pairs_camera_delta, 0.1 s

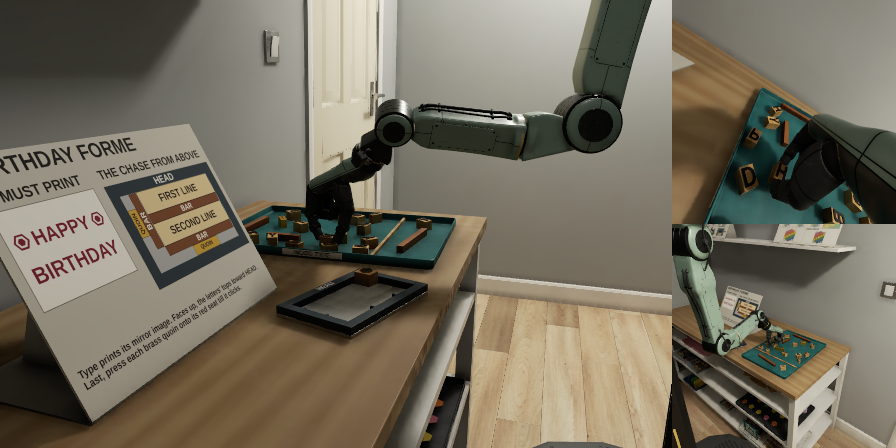R -14 20 1224, -3 96 26, -83 -18 54, 12, tips 20 35 149, 21 80 150, 8 52 87, -13 48 77. Base. Camera 349, 0 -97 -24

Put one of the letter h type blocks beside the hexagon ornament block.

position x=+0 y=-11 z=-3 grip=-12 thumb thumb_x=+1 thumb_y=+9 thumb_z=-2 index index_x=+1 index_y=-9 index_z=-2 middle middle_x=+0 middle_y=+0 middle_z=-4 ring ring_x=+0 ring_y=+0 ring_z=-3
